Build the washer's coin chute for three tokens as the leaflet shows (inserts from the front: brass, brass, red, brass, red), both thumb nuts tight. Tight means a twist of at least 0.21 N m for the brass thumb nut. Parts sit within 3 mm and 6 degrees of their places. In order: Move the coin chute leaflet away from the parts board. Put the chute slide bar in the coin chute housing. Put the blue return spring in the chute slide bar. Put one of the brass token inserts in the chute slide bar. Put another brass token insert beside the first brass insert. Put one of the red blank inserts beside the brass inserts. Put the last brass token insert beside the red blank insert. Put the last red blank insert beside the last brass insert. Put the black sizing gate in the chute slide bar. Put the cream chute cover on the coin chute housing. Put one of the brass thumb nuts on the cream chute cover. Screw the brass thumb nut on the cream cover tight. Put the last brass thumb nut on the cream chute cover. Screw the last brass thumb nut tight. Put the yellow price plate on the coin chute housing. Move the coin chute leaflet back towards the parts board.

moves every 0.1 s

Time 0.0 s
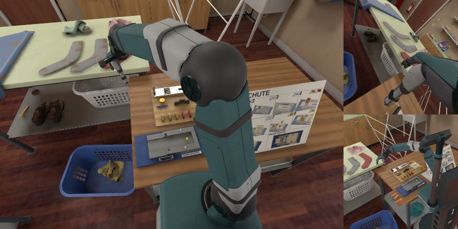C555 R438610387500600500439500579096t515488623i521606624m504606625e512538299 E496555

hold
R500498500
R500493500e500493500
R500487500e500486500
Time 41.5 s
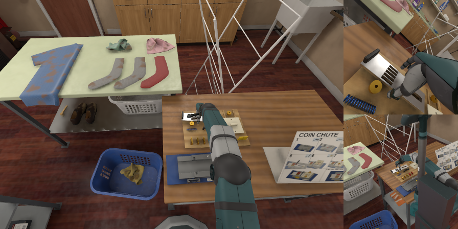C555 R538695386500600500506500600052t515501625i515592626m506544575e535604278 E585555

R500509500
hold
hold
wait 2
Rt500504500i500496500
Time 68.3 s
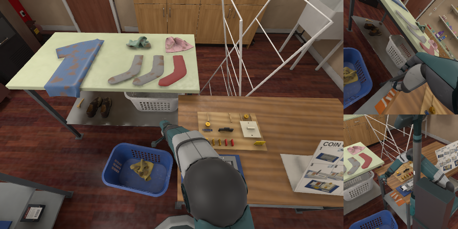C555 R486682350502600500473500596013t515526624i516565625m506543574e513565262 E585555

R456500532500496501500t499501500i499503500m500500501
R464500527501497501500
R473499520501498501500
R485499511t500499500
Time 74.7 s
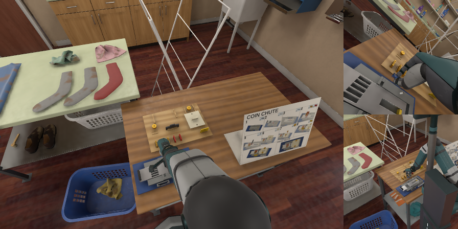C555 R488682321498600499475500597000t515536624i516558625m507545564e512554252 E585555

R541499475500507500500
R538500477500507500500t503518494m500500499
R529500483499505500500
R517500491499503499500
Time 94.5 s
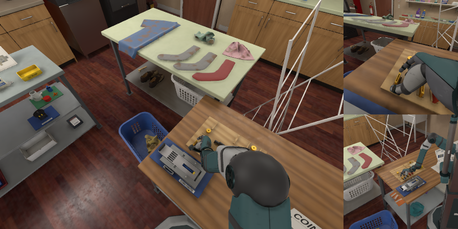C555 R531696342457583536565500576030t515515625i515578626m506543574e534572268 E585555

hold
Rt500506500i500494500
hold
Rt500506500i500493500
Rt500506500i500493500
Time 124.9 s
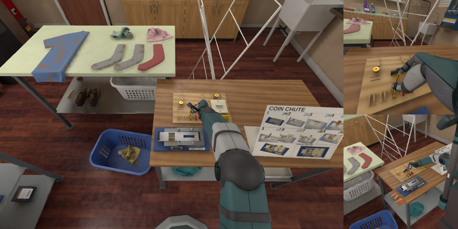C555 R530679389458584533562500578018t514524624i515569625m507545562e533586274 E585555

B422503459
B421503458
B420503458
B421503459
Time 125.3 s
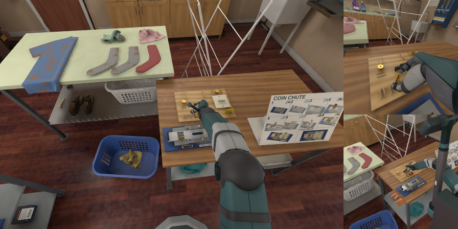C555 R530679389458584533562500578018t515524624i515569625m507545562e531586274 E585555

B421503458
B422503458
B422503459
B422503459
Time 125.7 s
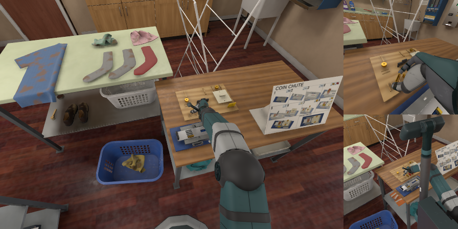C555 R530679389458584533562500578018t515524624i515569625m507545562e533586274 E585555

B423503460
B424503460
B426503461
B427503462
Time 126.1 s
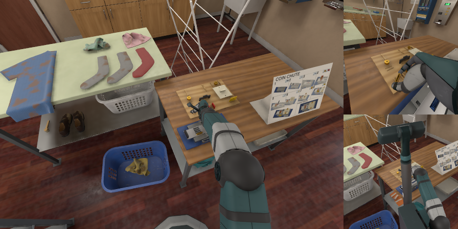C555 R530679389458584533562500578018t515524624i515569625m507545562e533586274 E585555

B429503464
B432503465
B434503465
B436503467
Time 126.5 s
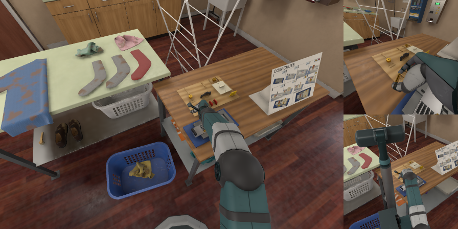C555 R530679389458584533562500578018t515524624i515569625m507545562e534586274 E585555

B438502469
B441502472
B444502472
B448502473
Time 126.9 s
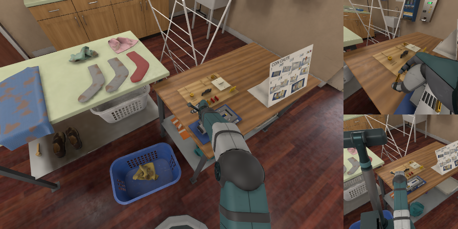C555 R530679389458584533562500578018t515524624i515569625m507545562e534586274 E585555

B451502476
B454501479
B457501481
B461501482
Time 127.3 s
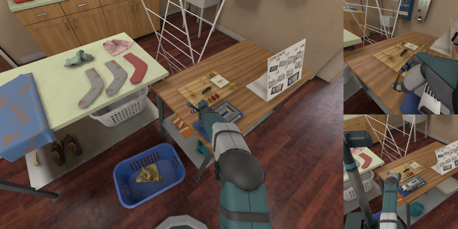C555 R530679389458584533562500578018t515524624i515569625m507545562e534586274 E585555

R500500500 B465501483
B469501487
Rt502516496 B473500489
B477500491
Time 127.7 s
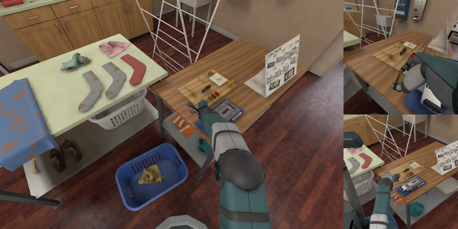C555 R530679389458584533562500578018t515524624i515569625m507545562e534586274 E585555

B481500492
B484500492
B489500494
R500499500 B493500496
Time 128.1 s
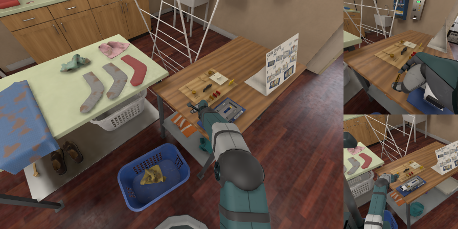C555 R530679389458584533562500578018t515524624i515569625m507545562e534586274 E585555

hold
hold
hold
R514500497500502500500 B500500500
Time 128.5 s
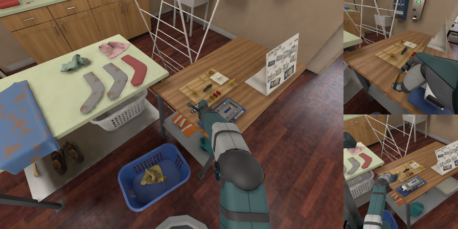C555 R530679389457584533562500578018t515524624i515569625m507545562e533586274 E585555

R529499493499503499500
R544499490499505498500
R552498489499506498500
R556499488498507498500
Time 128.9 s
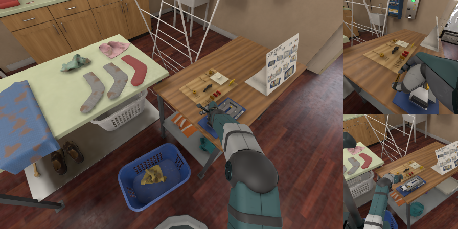C555 R546679386461585535567500574018t515524624i515569625m507545562e540584273 E585555

R556500488498507498500
R553504488498506498500
R547510490498505498500
R530518494499504499500
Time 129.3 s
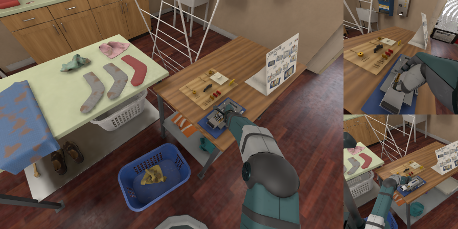C555 R567680381466587536573500568018t515524624i515569625m507545562e549584271 E585555

R513523497
R503516499
hold
hold
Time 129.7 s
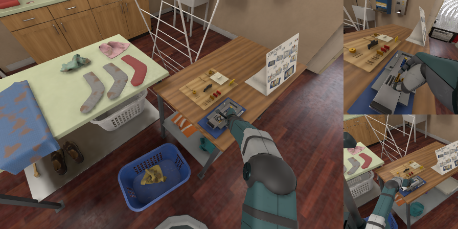C555 R571687380467587536574500567018t515524624i515569625m507545562e551588272 E585555

R500500499
hold
R501502499
R502503498
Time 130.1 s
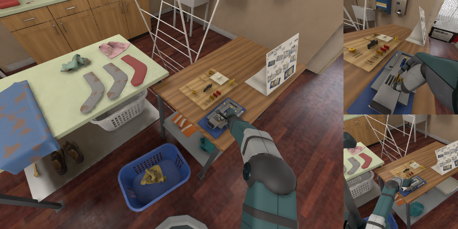C555 R571687380467587536574500567018t515524624i515569625m507545562e551589272 E585555

R501503498
R500503499
R500502499
R500502500
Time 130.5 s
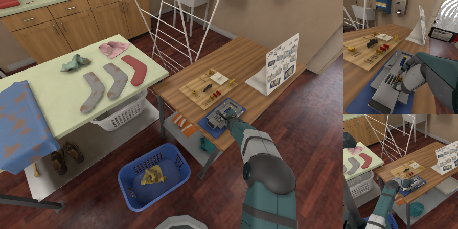C555 R571689380467587536574500567018t515524624i515569625m507545562e551589272 E585555

R500503500
R500505499
R500505499
R500505499
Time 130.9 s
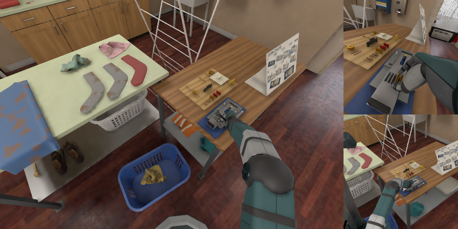C555 R571691380467587536574500567018t515524624i515569625m507545562e551590273 E585555

R500503500
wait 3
Rt501508498i501492498
Rt501500500i500499500
Rt500498500i500502500
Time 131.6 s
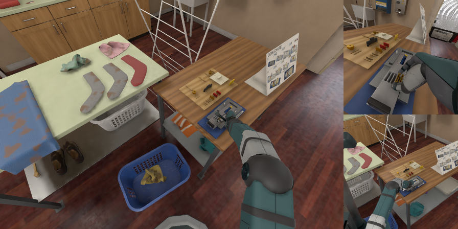C555 R571691380467587536574500567020t515523624i515570625m507545562e551591273 E585555

Rt500496500i500504500
Rt500494500i500507500m500499503
Rm500499506
Rt500497500i500503500
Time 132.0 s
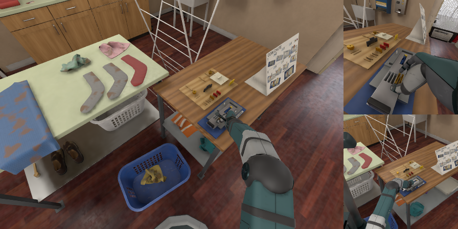C555 R571691380467587536574500567028t515517624i515577625m507544567e551591273 E585555

Rm500500506
Rm499500506
hold
Rm500500503
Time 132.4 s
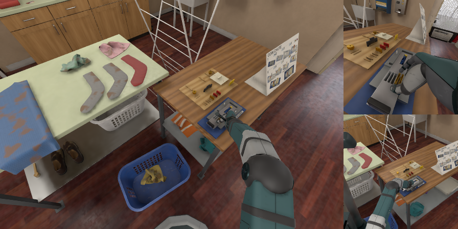C555 R571691380467587536574500567029t515517624i515577625m506544574e551591273 E585555

hold
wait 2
R500495500
R500488500
R496481498
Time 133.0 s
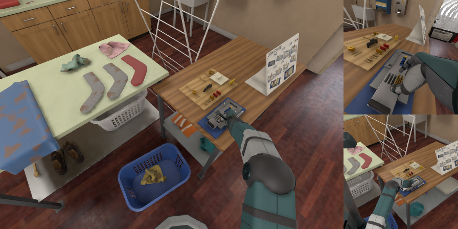C555 R571688380467587536574500567029t515517624i515577625m507544574e551590273 E585555

R487477497501499500500
R473481495501497500500
R459490492500494500500
R449498490499493500500
